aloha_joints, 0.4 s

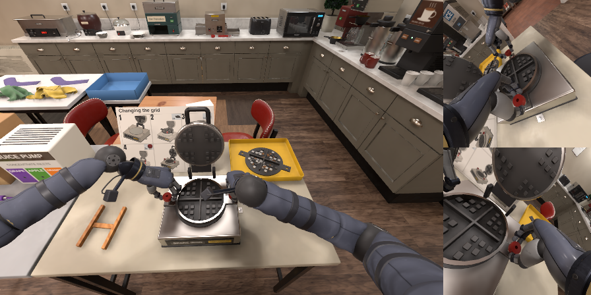R joints 36 28 -59 122 12 -94 61, 466 -64 920, 4 0 -100, 100 7 4, 26, tips 14 25 125, 23 66 125, 6 65 125, -11 43 56, -22 42 51. L joints 49 52 -60 103 94 -63 -49, 468 160 921, 0 -4 -100, -6 100 -4, 26, tips 13 -25 125, 24 -66 125, 6 -66 125, -10 -43 56, -22 -42 51. Torso joints 749. Base. Camera 131 -4 1465, 72 -5 -69, -6 -100 0
[0.848, 0.906, -1.042, 1.790, 1.646, -1.101, -0.863, 0.27, 0.013, -0.025, 0.125, 0.024, -0.066, 0.125, 0.006, -0.066, 0.125, -0.010, -0.043, 0.056, -0.022, -0.042, 0.051, 0.628, 0.485, -1.038, 2.127, 0.208, -1.637, 1.063, 0.27, 0.014, 0.025, 0.125, 0.023, 0.066, 0.125, 0.006, 0.065, 0.125, -0.011, 0.043, 0.056, -0.022, 0.042, 0.051, 0.749, 0.000, 0.000, 0.000]

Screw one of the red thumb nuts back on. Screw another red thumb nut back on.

[0.873, 0.839, -1.056, 1.752, 1.587, -1.079, -0.769, 0.47, 0.014, -0.017, 0.124, 0.024, -0.077, 0.125, 0.006, -0.077, 0.125, -0.010, -0.042, 0.060, -0.022, -0.041, 0.053, 0.679, 0.444, -1.048, 2.038, 0.240, -1.586, 1.038, 0.46, 0.016, 0.017, 0.124, 0.023, 0.076, 0.125, 0.006, 0.076, 0.125, -0.010, 0.042, 0.060, -0.022, 0.041, 0.054, 0.749, 0.000, 0.000, 0.001]
